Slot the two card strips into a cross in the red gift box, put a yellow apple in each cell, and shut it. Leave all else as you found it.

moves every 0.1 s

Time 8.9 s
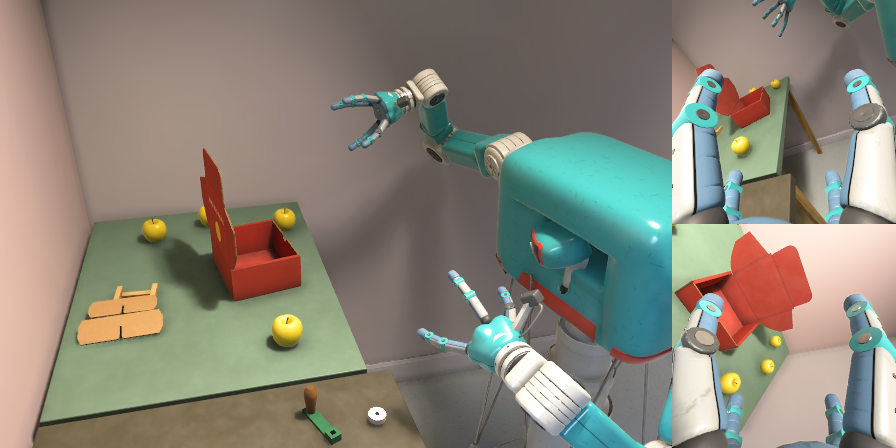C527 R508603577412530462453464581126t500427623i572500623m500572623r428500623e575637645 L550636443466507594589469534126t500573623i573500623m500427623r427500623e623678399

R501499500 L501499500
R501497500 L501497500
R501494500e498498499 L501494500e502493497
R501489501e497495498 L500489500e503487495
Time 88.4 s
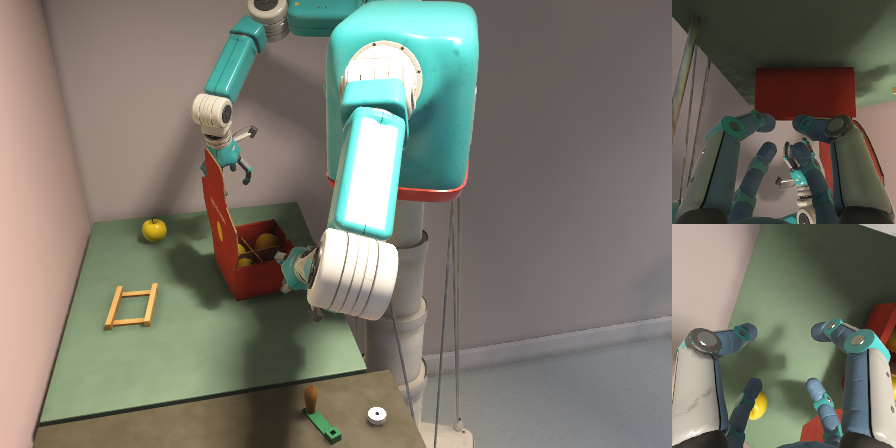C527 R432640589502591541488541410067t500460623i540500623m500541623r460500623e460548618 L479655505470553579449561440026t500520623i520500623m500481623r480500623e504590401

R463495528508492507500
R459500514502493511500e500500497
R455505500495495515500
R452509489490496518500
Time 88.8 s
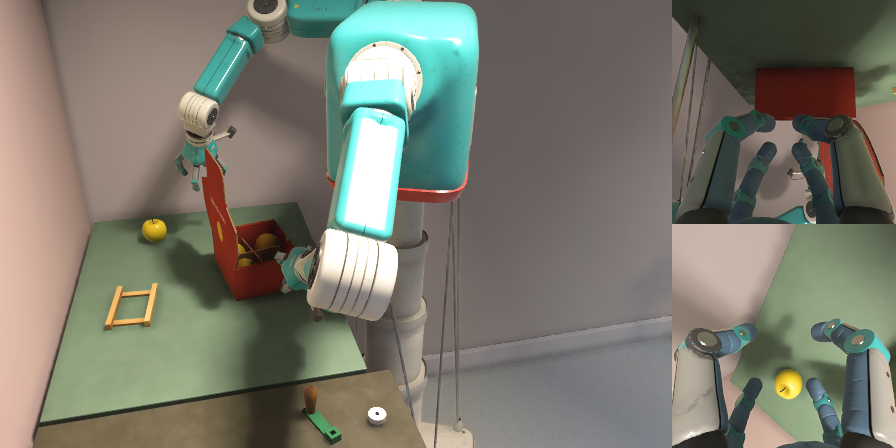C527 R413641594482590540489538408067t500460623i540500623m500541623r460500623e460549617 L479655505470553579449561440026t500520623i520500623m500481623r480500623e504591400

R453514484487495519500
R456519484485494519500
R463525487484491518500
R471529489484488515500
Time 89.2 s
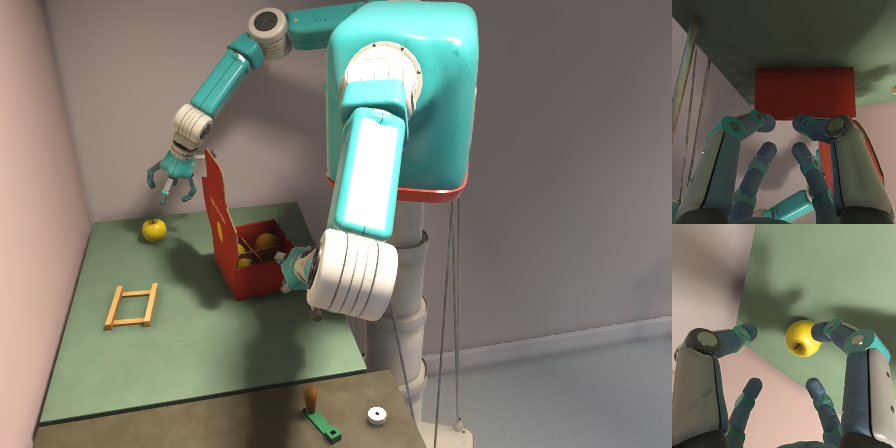C527 R395651587456588517493515401067t500460623i540500623m500541623r460500623e461559618 L479655505470553579449561440026t500520623i520500623m500481623r480500623e504591400

R480526492487489511500e505525506
R488518495491493507500e504516502
R495509497495496504500e502509501
Re501505502
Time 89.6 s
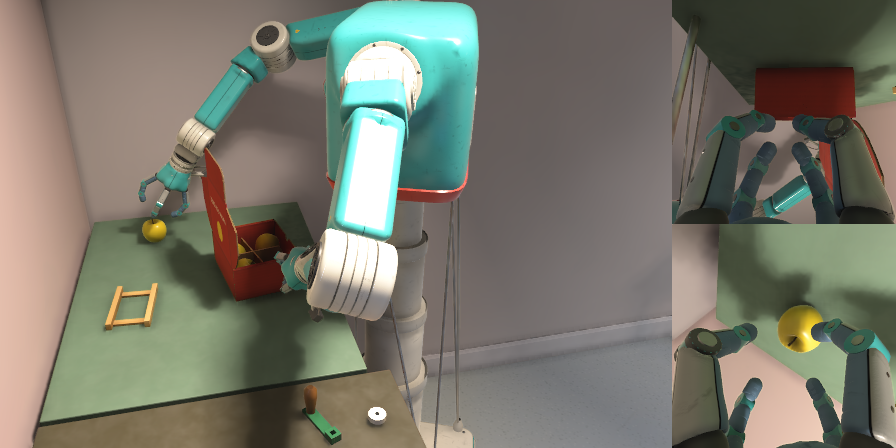C527 R390658585447585502501503400067t500460623i540500623m500541623r460500623e462566619 L479655505470553579449561440026t500520623i520500623m500481623r480500623e504590400

hold
hold
R502502499498499499500
R503507498497497497500
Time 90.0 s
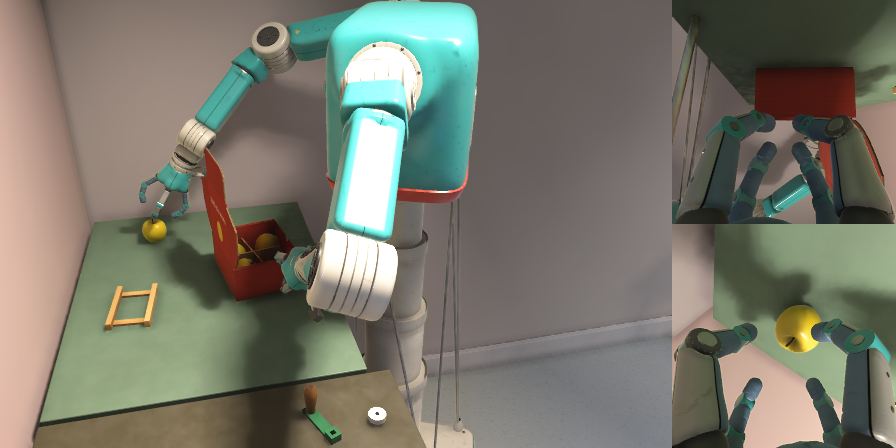C527 R390659584448585500502501400067t500460623i540500623m500541623r460500623e462567620 L479655505470553579449561440026t500520623i520500623m500481623r480500623e504591400

R502514498496496496500
R500519497495496497500
R497519498496498498500
R494517499
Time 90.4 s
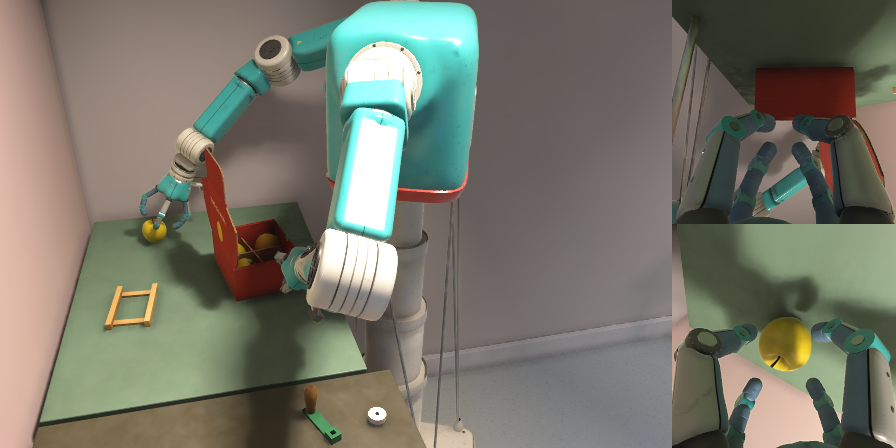C527 R389667584452587493507495400067t500460623i540500623m500541623r460500623e464574618 L479655505470553579449561440026t500520623i520500623m500481623r480500623e504591400

R494514498
R495510498
R496506500
R498503501
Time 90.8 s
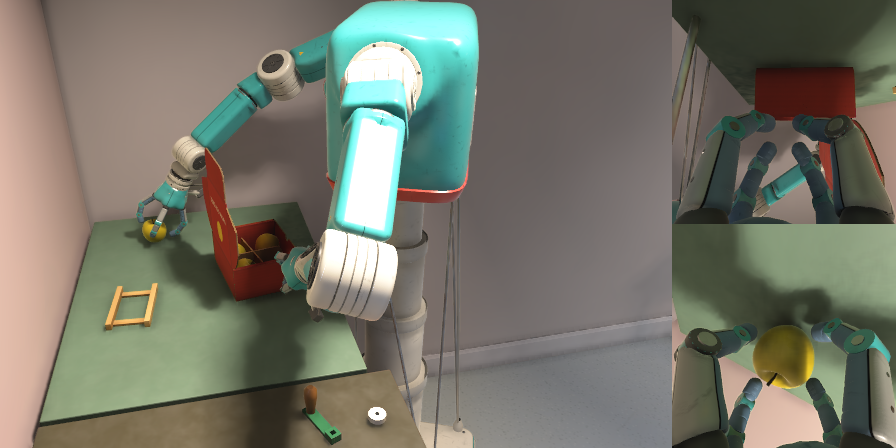C527 R387671583452587493507495400067t500460623i540500623m500541623r460500623e466582612 L479655505470553579449561440026t500520623i520500623m500481623r480500623e504591400

R500501500
hold
hold
Rt500504500i496500500m500495500r504500500
Ri495500500r505500500
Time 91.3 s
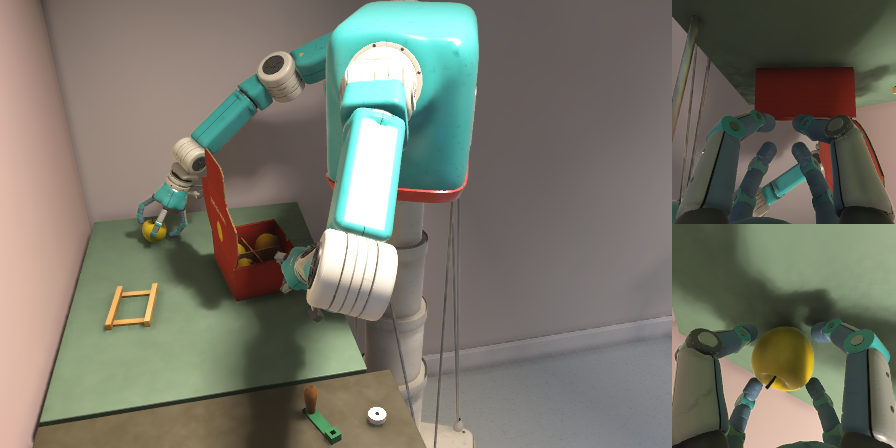C527 R387672583452587493507495400064t500461623i539500623m500539623r461500623e466583612 L479655505470553579449561440026t500520623i520500623m500481623r480500623e504591400

Rt500505500m500495500r505500500
Rt500505500i495500500m500494500r505500500
Rt500505500i496500500m500494500r505500500
Rt500504500i496500500m500494500r499500500
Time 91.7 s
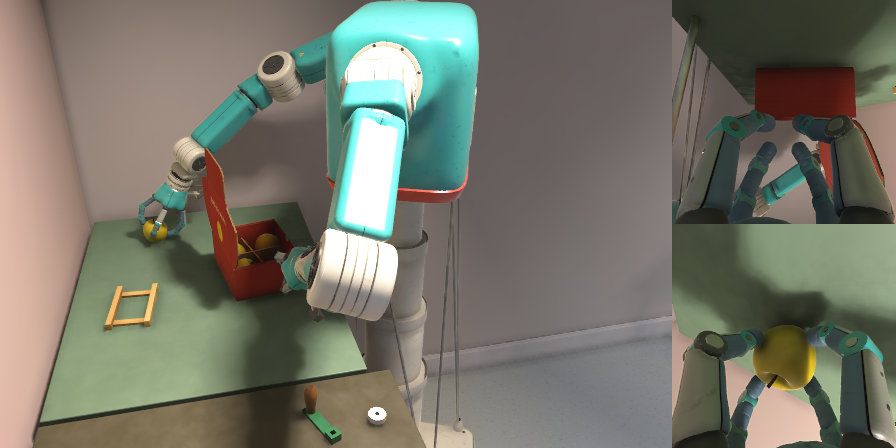C527 R387672583452587493507495400054t500467623i534500623m500534624r465500623e466583612 L479655505470553579449561440026t500520623i520500623m500481623r480500623e504591400

Rt500499500i496500500m500500499
Rt500503499i495500499m500493498r507500498
Rt500510497i486500496m500484495r517500496
Rt500517494i479500492m500476491r525500491
Ri477500492m500476491r524500492
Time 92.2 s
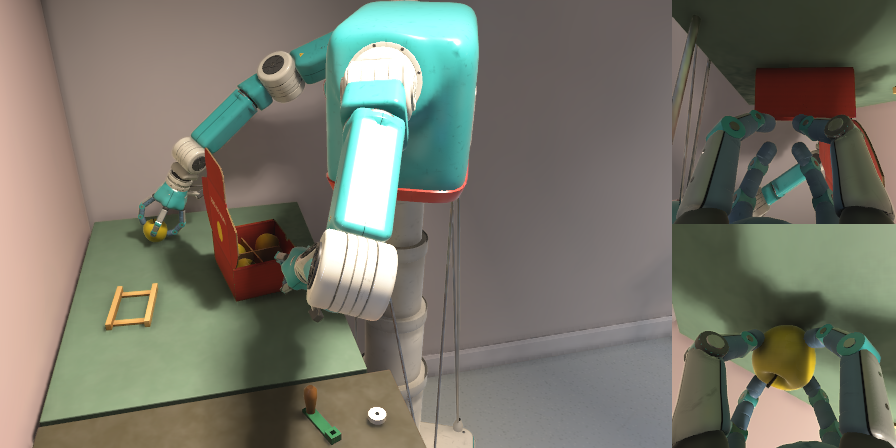C527 R387672583452587493507496400050t500468622i532500622m500532623r467500623e466583612 L479655505470553579449561440026t500520623i520500623m500481623r480500623e504591400

Rt500516495i478500492m500476491
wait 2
R500492500
R501484500501500499500
R504474504503501495500e492473511
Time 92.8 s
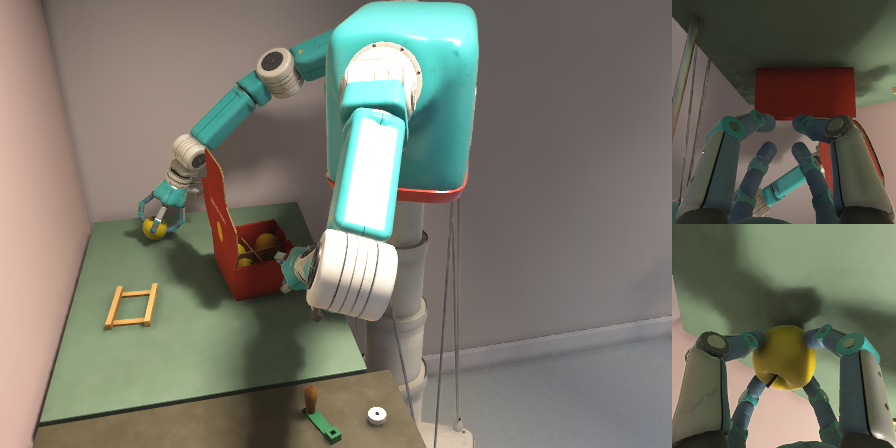C527 R387669583452588494506496400050t500469623i532500622m500532623r467500623e465580613 L479655505470553579449561440026t500520623i520500623m500481623r480500623e504591400

R509467509505503490500e490467511
R514463516509505484500
R520463520512506479500
R525463520514507477500
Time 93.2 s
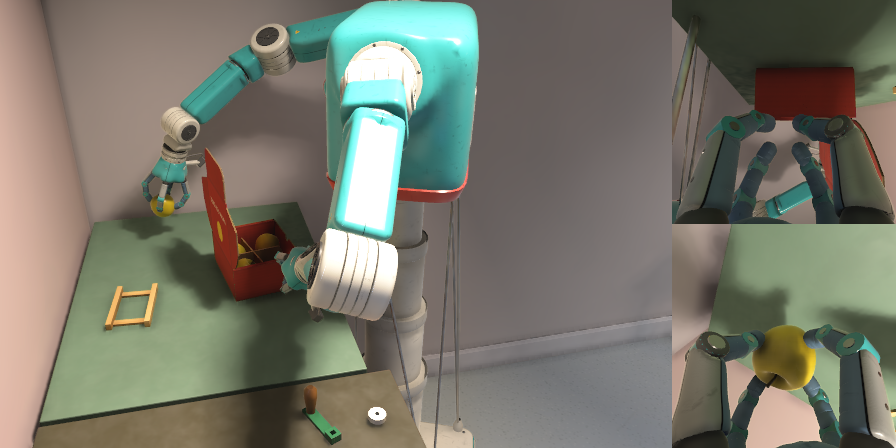C527 R393655590472596508500508400050t500469623i532500622m500532623r467500623e462566617 L479655505470553579449561440026t500520623i520500623m500481623r480500623e504591400

R529464518514508478500
R535467511513508481500
R542470505512508484500e498472501
R547472500511508487500e498471503
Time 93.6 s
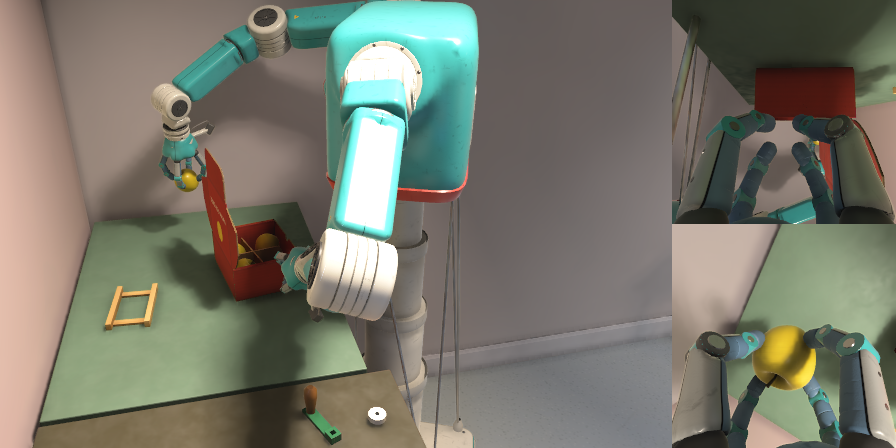C527 R408641596501596528494528404050t500469623i532500622m500532623r467500623e460555617 L479655505470553579449561440026t500520623i520500623m500481623r480500623e504590401

R549473497511508488500e499474503
R551474496511508488500e500478501
R550474496511508488500e501481501
R548478492509508489500e501484498
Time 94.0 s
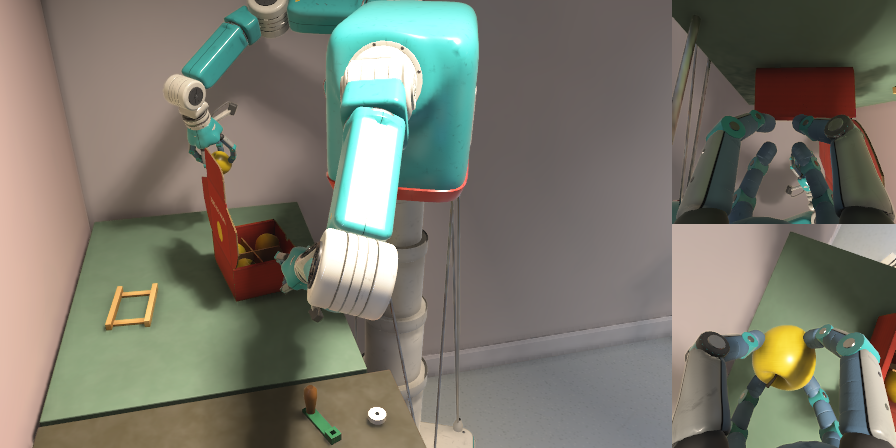C527 R429629595521588542490545411050t500469623i532500622m500532623r467500623e460544618 L479655505470553579449561440026t500520623i520500623m500481623r480500623e504590401

R545484485506507492500
R537495474501506497500
R530505464496506501500
R526512456492506504500
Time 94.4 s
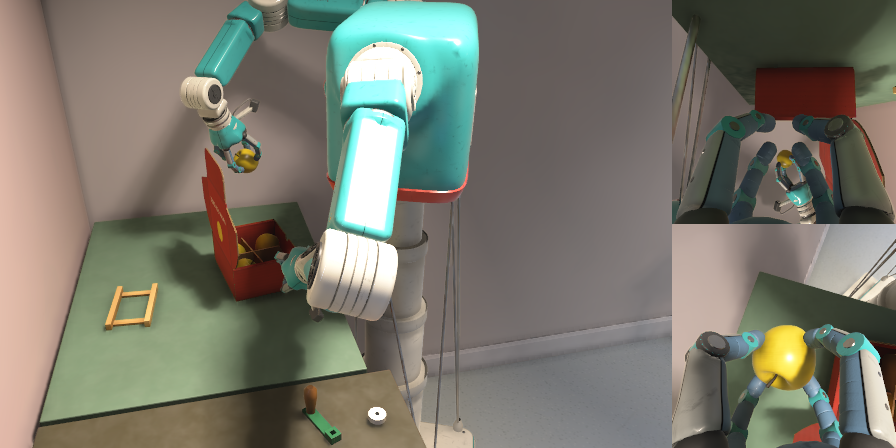C527 R446627585530586542484548414050t500469623i532500622m500532623r467500623e460542616 L479655505470553579449561440026t500520623i520500623m500481623r480500623e504591400

R523515452490505505500e498508485
R522516451489505506500e498507482
R522516451489505507500
R522516452489505507500
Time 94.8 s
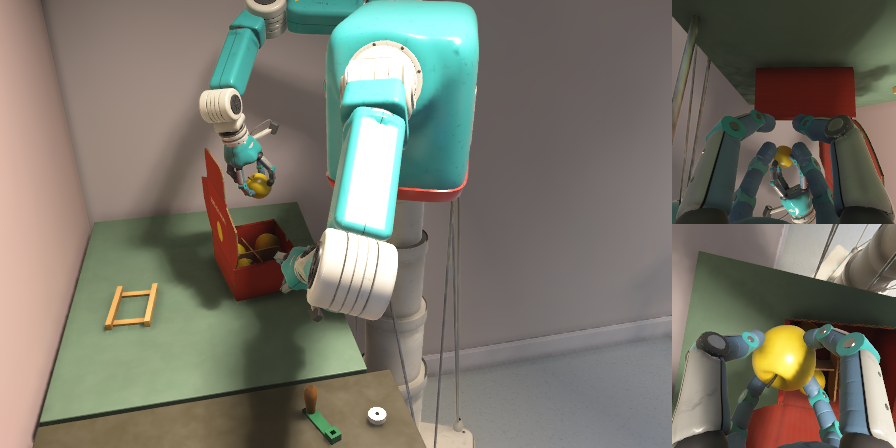C527 R455634564524593526474533409050t500469623i532500622m500532623r467500623e460545609 L479654505470553579449561440026t500520623i520500623m500481623r480500623e504590401

R522516452489504506500
R521515454490504506500
R520514458491504506500
R515510469493503505500e502505481
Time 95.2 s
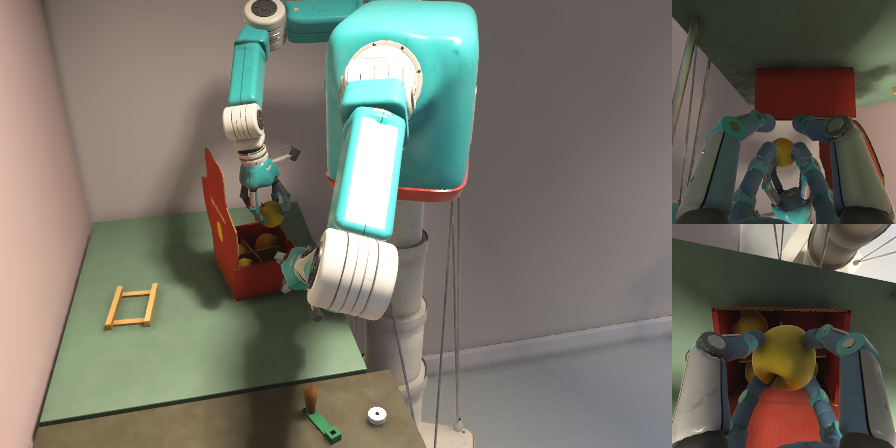C527 R464641544517598511466516407050t500469623i532500622m500532623r467500623e460551600 L479655505470553579449561440026t500520623i520500623m500481623r480500623e504590401

R509506480495502503500
R504502491
hold
R500498500
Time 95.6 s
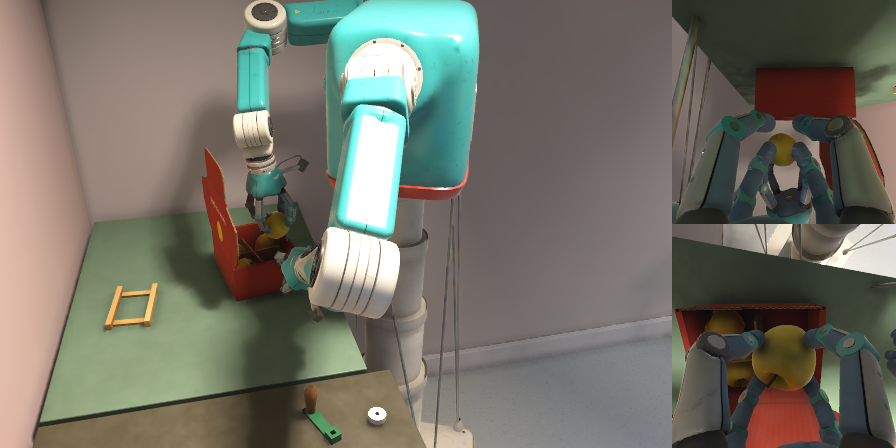C527 R467643539515599506464511408050t500469623i532500622m500532623r467500623e460551596 L479655505470553579449561440026t500520623i520500623m500481623r480500623e505590401

hold
R500499500
R500502501
R501506501
R502512501
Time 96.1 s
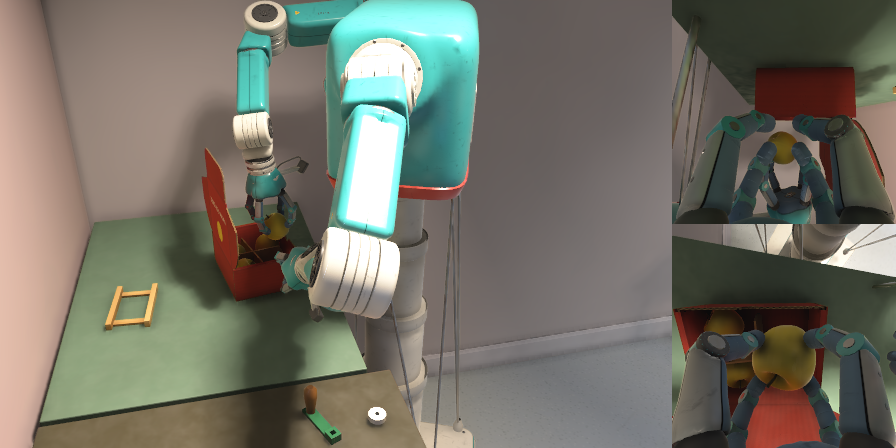C527 R467645539515599506464511407050t500469623i532500622m500532623r467500623e460552596 L479655505470553579449561440026t500520623i520500623m500481623r480500623e505590401

R502518501500499500500
R501522501
R501524500
R501524500
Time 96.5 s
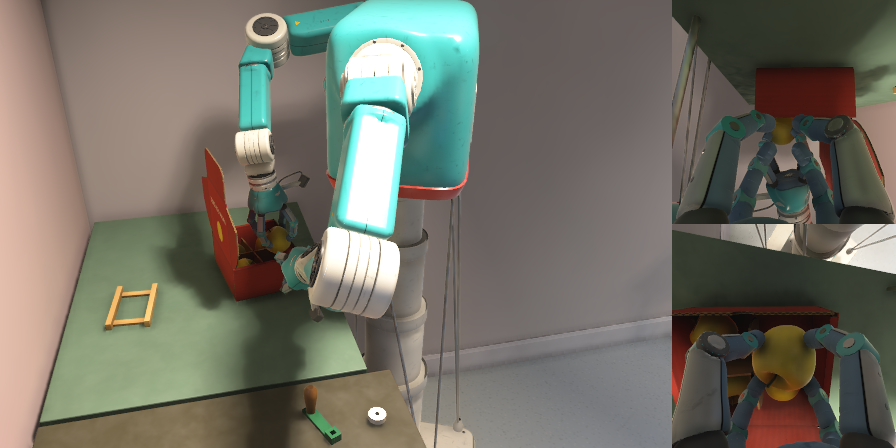C527 R467654539515599506465511407050t500469623i532500622m500532623r467500623e461560595 L479655505470553579449561440026t500520623i520500623m500481623r480500623e505590401

R500522500
R500518500
R500514500e503509495
R501512500
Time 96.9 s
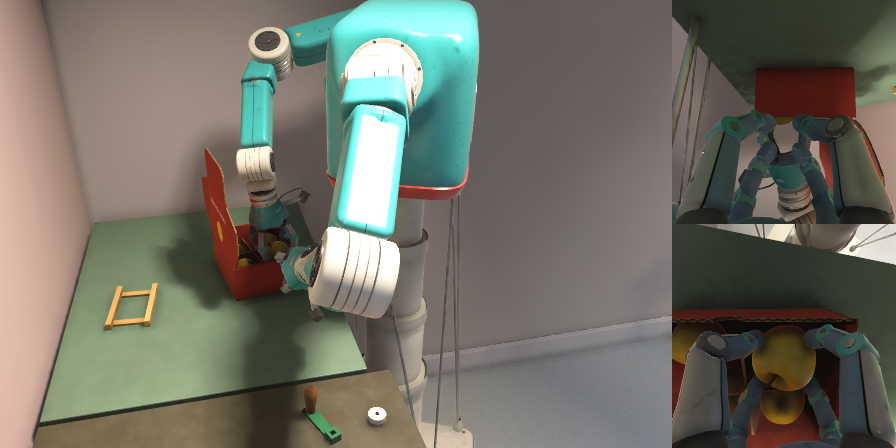C527 R467663539515599506465511407050t500469623i532500622m500532623r467500623e463566593 L479655505470553579449561440026t500520623i520500623m500481623r480500623e505590401

R501509500t500516494i479499492m501477491r523499492
R501506500i479499492m501477491r523499492
R500503501t500512496i484499495m501482494r517499495
R500502500t500504499i494500499m500494499r506500499
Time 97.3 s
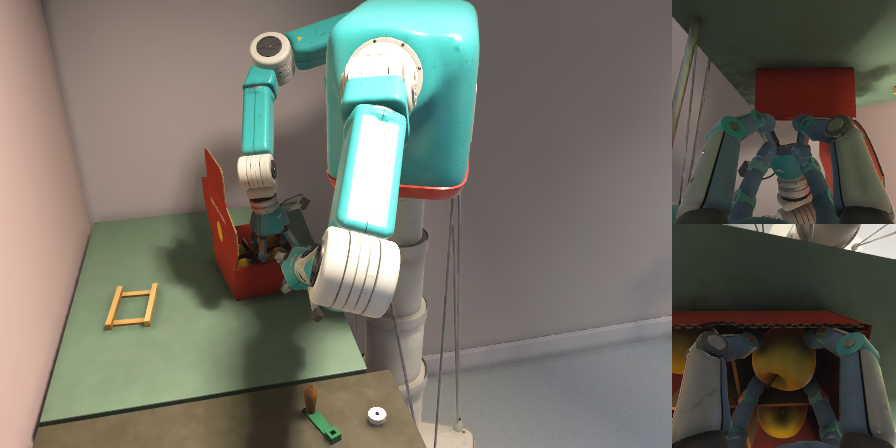C527 R467666539515599506465511407050t500468623i532500622m500532623r467500623e463568592 L479655505470553579449561440026t500520623i520500623m500481623r480500623e505590401

Rt500499500i501500500m500501500r499500500
Rt500498500i502500500m500502500r498500500
Rt500498500i502500500m500502500
hold
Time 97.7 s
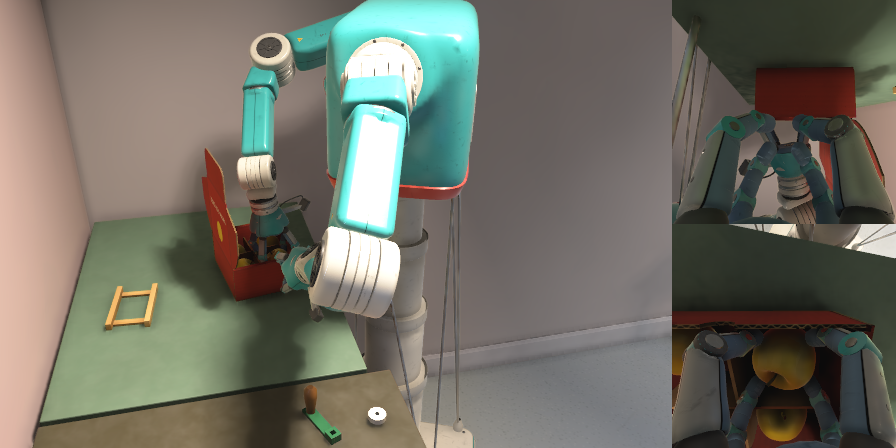C527 R467667539515599506465511407055t500466623i534500623m500534623r465500623e464569592 L479655505470553579449561440026t500520623i520500623m500481623r480500623e505590401

hold
hold
hold
R501496500e500502504 L500497500
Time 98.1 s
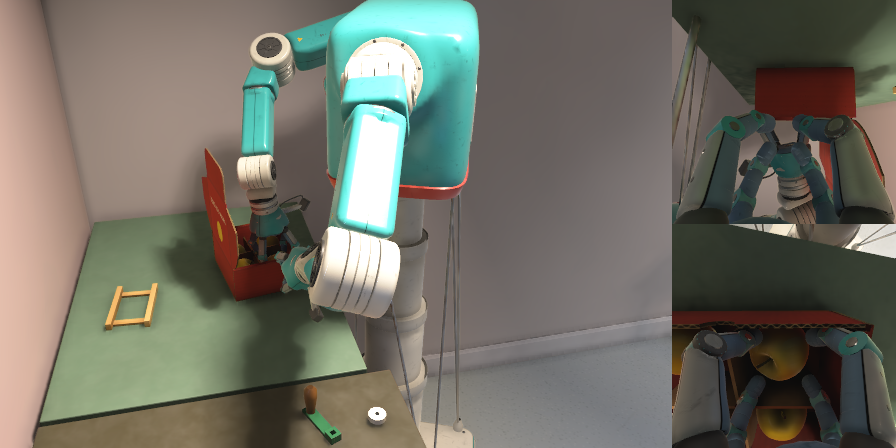C527 R467667539515599506465511407056t500466623i534500623m500535623r465500623e464569592 L479655505470553579449561440026t500520623i520500623m500481623r480500623e505590401

R501491501e502506510 L500491500e504494500
R501484501e504506514 L500483500e508487500
R501477501e505502515 L501476500e507481500
R501473501t500499500m500501500e505498514 L501472500e504478499
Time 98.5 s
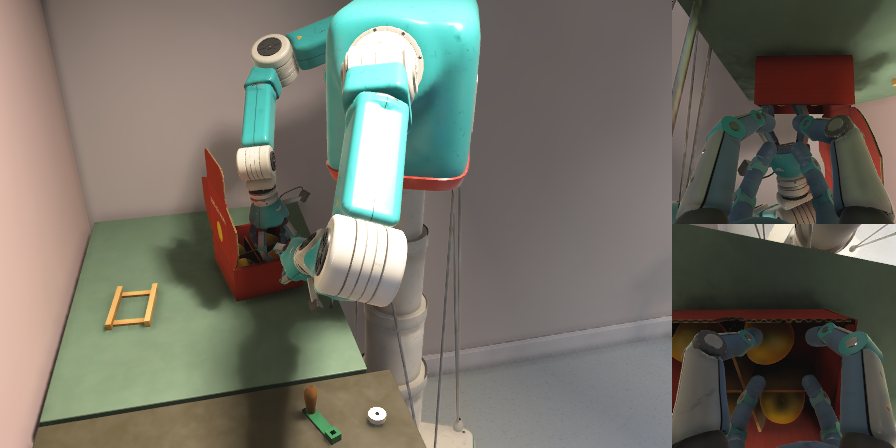C527 R467660539515599506465511407056t500466623i535500623m500535623r465500623e465570598 L479648505470553579449561440026t500520623i520500623m500481623r480500623e507585401

R500475501i501500500e505495510 L501475500e503479499
R500478500e505493506 L500478500e503480500
R501479500e505492504 L500479500e503481501
R501479500e506493505 L501478500e504481500
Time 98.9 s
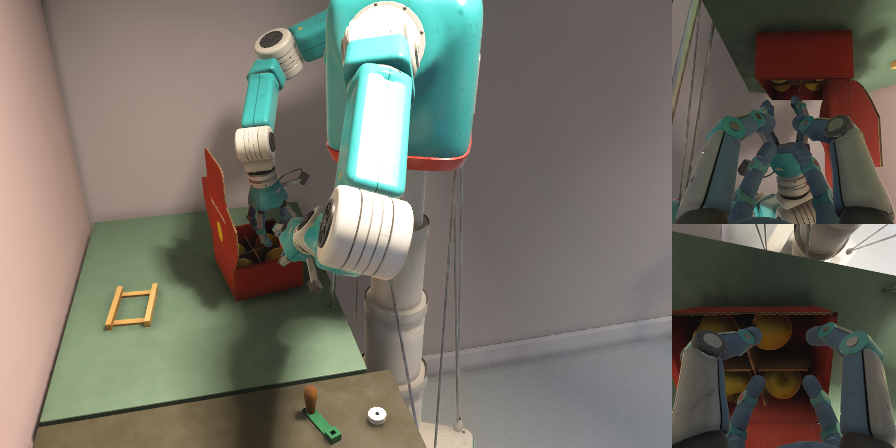C527 R467650539514599506465511407057t500465623i535500623m500536623r464500623e467567601 L479638505470553579449561440026t500520623i520500623m500481623r480500623e508575400

R501479500e507495505 L501479500e504481500
R501482500e508496504 L500481500e504483501
R501488500e510500502 L500488500e505487502
R501495500e508506502 Le504495502
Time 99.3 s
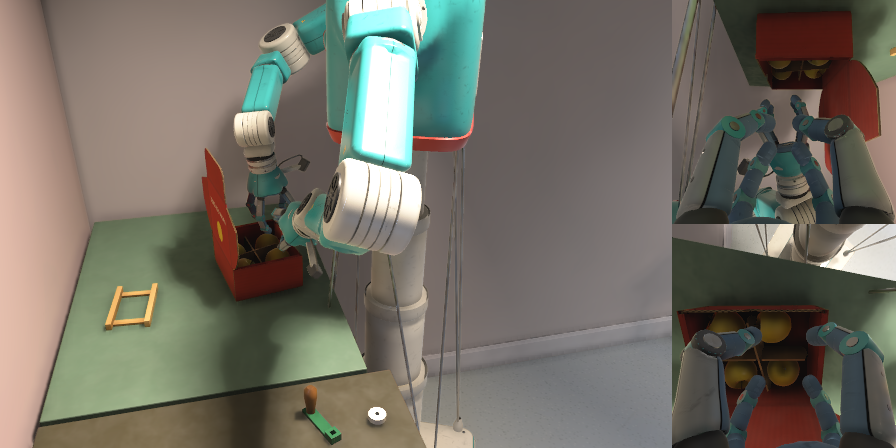C527 R467643539514599506465511407057t500465623i535500623m500536623r464500623e470565603 L479631505470553579449561440026t500520623i520500623m500481623r480500623e510568401

Re504506501
hold
hold
hold
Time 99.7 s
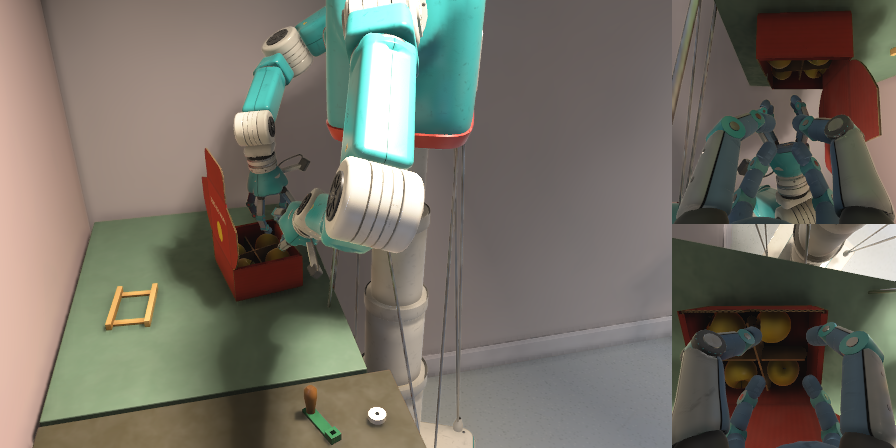C527 R467643539514599506465511407057t500465623i535500623m500536623r464500623e471567603 L479631505470553579449561440026t500520623i520500623m500481623r480500623e510568401

B498500499
B487500493
B472500483
B459502469
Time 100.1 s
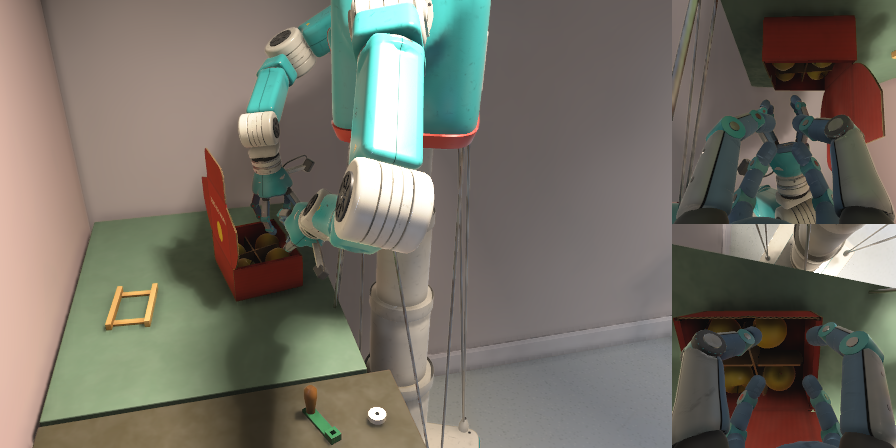C527 R472643538515599506464511407057t500465623i535500623m500536623r464500623e477567602 L483631504471554579449561440026t500520623i520500623m500481623r480500623e516568400

B451502459
L501498500 B448502458
R498499501 B452502456
B461502461
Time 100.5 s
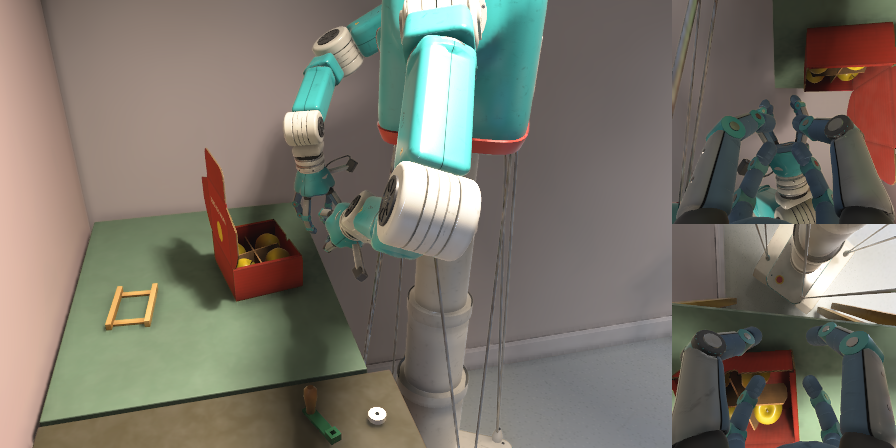C527 R494643538514599505457511410057t500465623i535500623m500536623r464500623e503567602 L503631503477553582444561444026t500520623i520500623m500481623r480500623e524568397

R499499501 B475502472
hold
R497500500
L497500501
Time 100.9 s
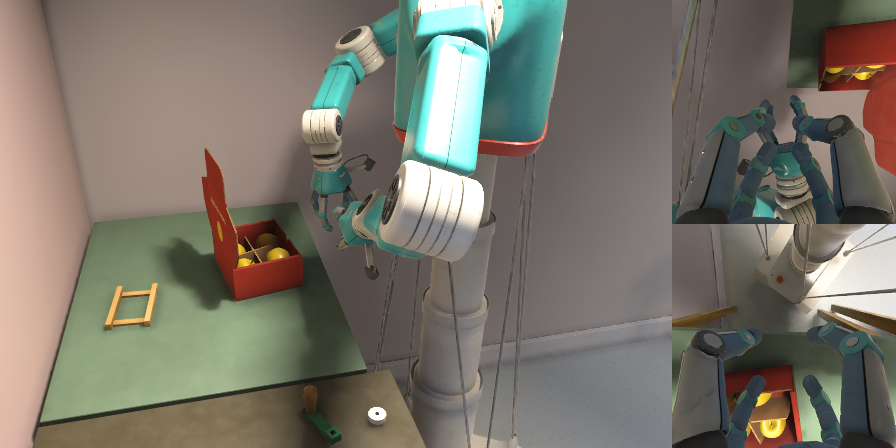C527 R500643540515599504453511413057t500465623i535500623m500536623r464500623e513567603 L507631505481553582441561447026t500520623i520500623m500481623r480500623e524568397

hold
hold
L503498499
hold
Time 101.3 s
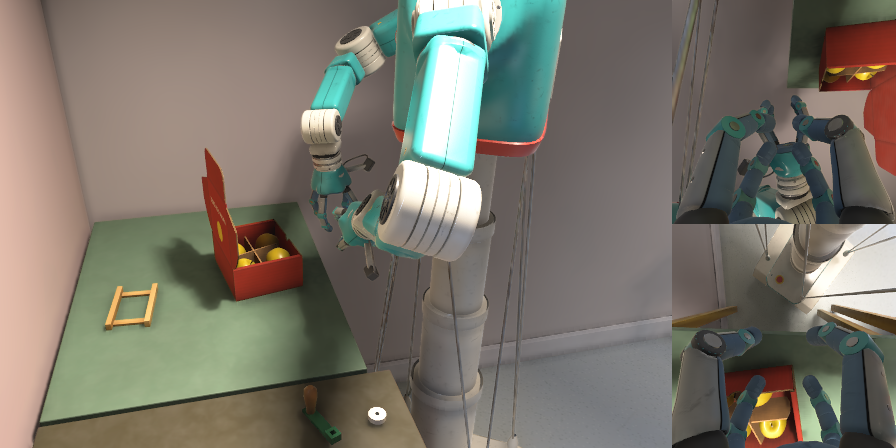C527 R501643540515599504452511413057t500465623i535500623m500536623r464500623e513567603 L508631505481553583441561447026t500520623i520500623m500481623r480500623e524568397

hold
hold
hold
R495496503500500501500t500506500i494500500m500493500r506500500 L494498498 B500500500
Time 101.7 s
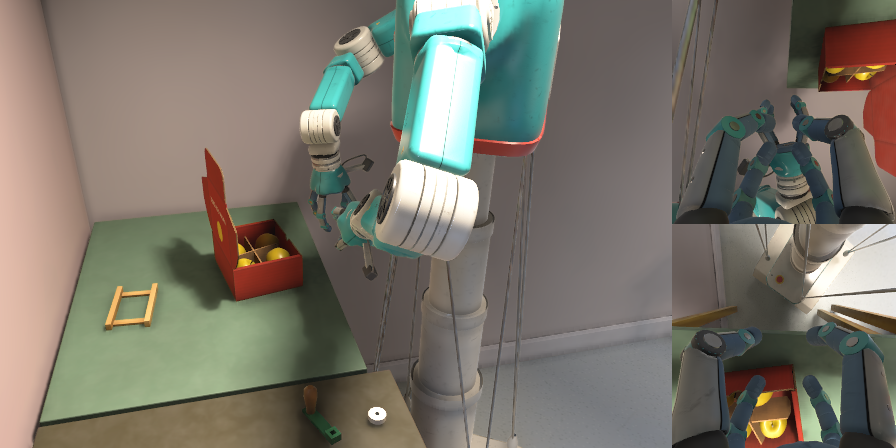C527 R500643540515599504452511413057t500465623i535500623m500536623r464500623e513567603 L507631505481553583441561447026t500520623i520500623m500481623r480500623e524568397

R487493508499500502500t500511500i489500500m500488500r511500500 L484498496
R475488514498499503500t500512500i489500500m500488500r511500500 L469498493499499500500
R466483519498499504500t500511500i489500500m500489500r512500500 L457497490498498500500
R459480523498499505500t500502499i496500499m500495498r504500499 L450497488498498500500
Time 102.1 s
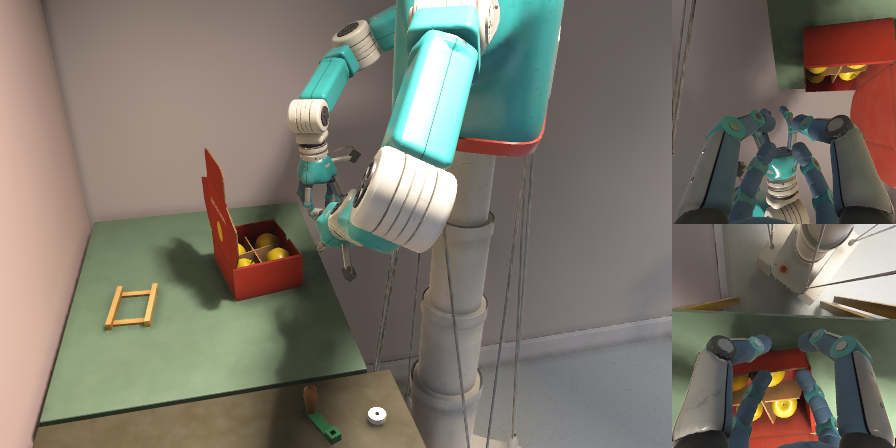C527 R490638545511599502453507412034t500477623i525500623m500524623r475500623e511563608 L495630502480555581442560445026t500520623i520500623m500481623r480500623e516564397

R456479525497499506500t500507497i489500496m500488495r512500496 L447497487499498499500
R456479526497499506500t500501500i499500500m500499500r501500500 L446497489498496499500
R456479526497499506500t500506499i493500498m500493498r508500498 L446497493496495499500
R456479525497499506500t500509497i488500495m500488495r512500495e495483510 L448498498494493499500
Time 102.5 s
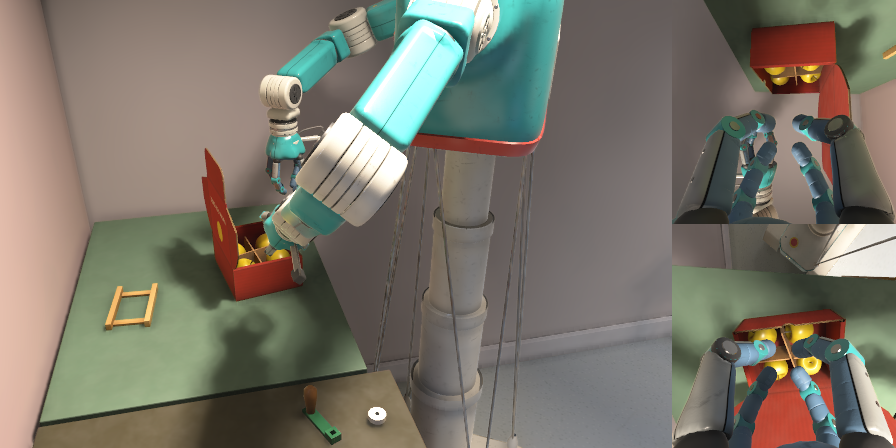C527 R471630556502600498454499411024t500481622i519500621m500518622r481500622e509556614 L471630497477558578446559440026t500520623i520500623m500481623r480500623e502556400

R456479525498499507500t500499501i501500501m500501501r500500501 L452499501493492499500
R457479525498499507500t500503499i495500498m500495498r505500498 L465499502494493499500
R456480524497499507500t500494503i507500504m500509504r492500504 L479499501496496499500
R455485519495498510500m500506503 L491499501498498500500
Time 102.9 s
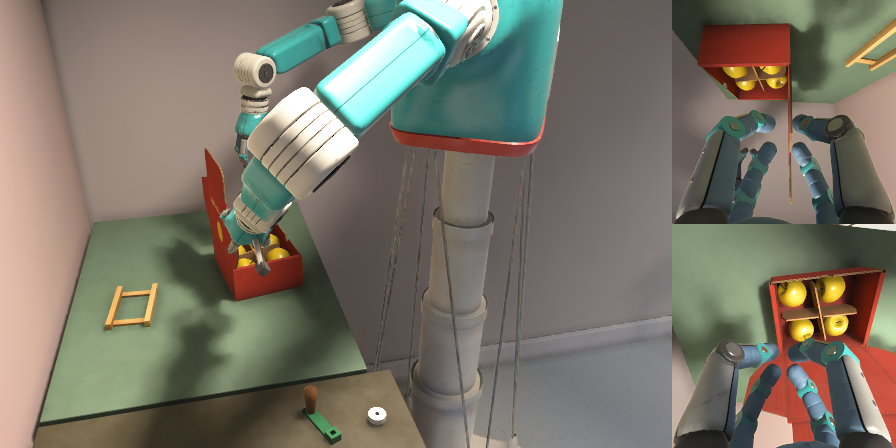C527 R451622567492600494456491411015t500484621i514500620m500513620r487500620e508550617 L455630497471564571453554431026t500520623i520500623m500481623r480500623e490551406

R454490512494497514500
R454497505493496517500
R456502500492496519500
R467503499493498516500
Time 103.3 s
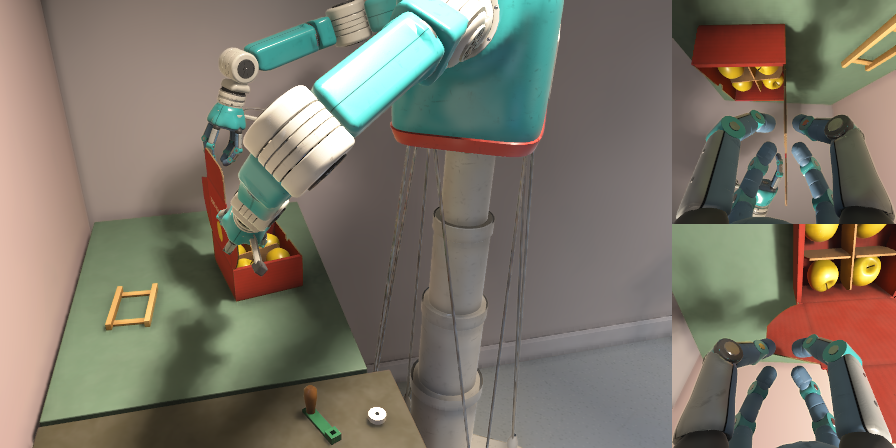C527 R432620570474595484463475410025t500480623i519500623m500519623r481500623e507552613 L454631497470565570453554430026t500520623i520500623m500481623r480500623e490551406

R480502499496499510500
R491501499498499505500
hold
hold
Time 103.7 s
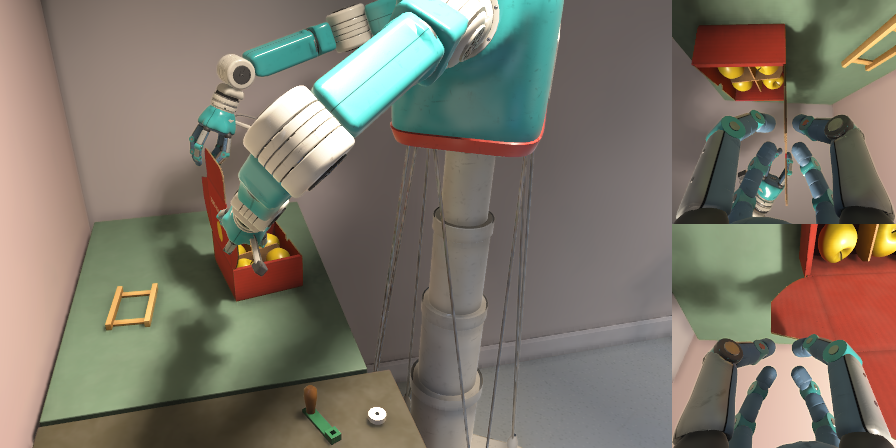C527 R424621569462590478469465412026t500480623i519500623m500519623r481500623e508554611 L454631497470565570453554430026t500520623i520500623m500481623r480500623e490551406

hold
hold
hold
hold
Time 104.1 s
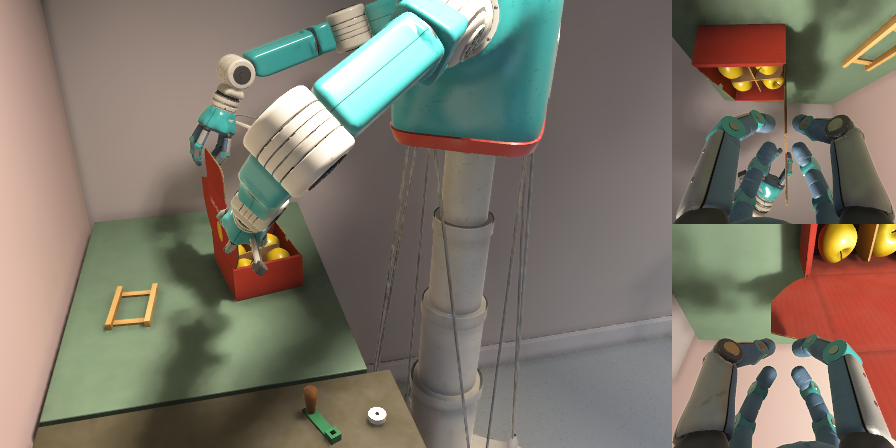C527 R424621569462590478469465412026t500480623i519500623m500519623r481500623e508554611 L454631497470565570453554430026t500520623i520500623m500481623r480500623e490551406

R502498499
hold
hold
hold
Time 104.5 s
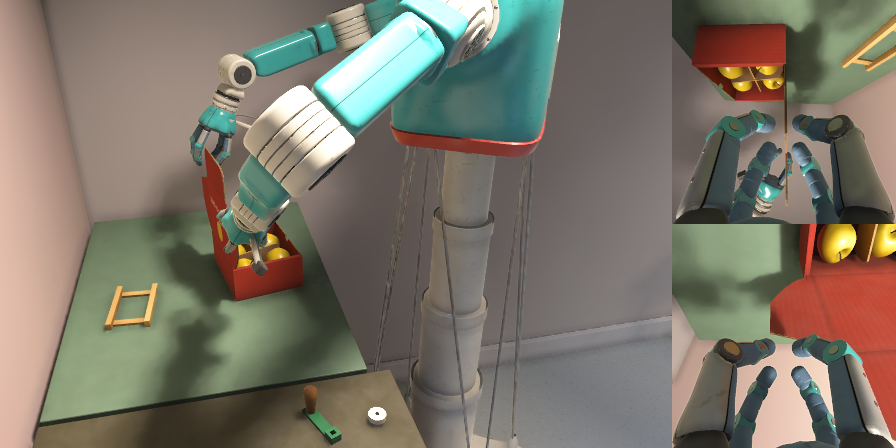C527 R424621569462590478469465412026t500480623i519500623m500519623r481500623e508554611 L454631497470565570453554430026t500520623i520500623m500481623r480500623e490551406

R500501499 L500501501
R500505498 L499504502
R500510497 L497508506
R500515497 L496511509500499500500
